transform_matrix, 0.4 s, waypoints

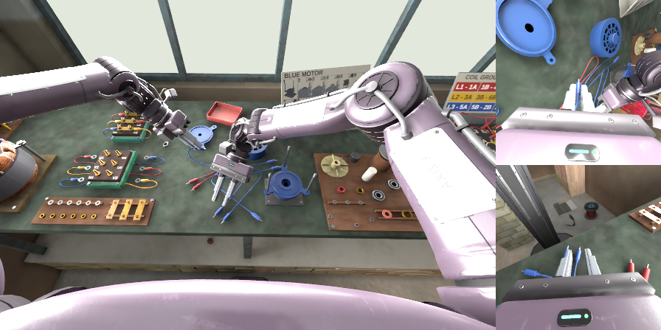R 387 92 44, -76 33 -56, 40 92 -1, 24. L 550 183 90, -7 -59 -81, -28 -76 58, 9. Base. Head 2 55. Camera 129 5 589, 57 2 -82, 4 -100 0
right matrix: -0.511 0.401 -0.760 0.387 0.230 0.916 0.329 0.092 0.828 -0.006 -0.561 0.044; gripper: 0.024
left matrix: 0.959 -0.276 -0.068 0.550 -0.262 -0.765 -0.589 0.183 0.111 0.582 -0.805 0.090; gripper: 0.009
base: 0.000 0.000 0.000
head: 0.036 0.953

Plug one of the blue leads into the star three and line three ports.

right matrix: -0.511 0.403 -0.759 0.388 0.233 0.915 0.330 0.090 0.827 -0.008 -0.562 0.044
left matrix: 0.959 -0.276 -0.068 0.549 -0.262 -0.765 -0.588 0.181 0.110 0.582 -0.806 0.090; gripper: 0.000
head: 0.037 0.953
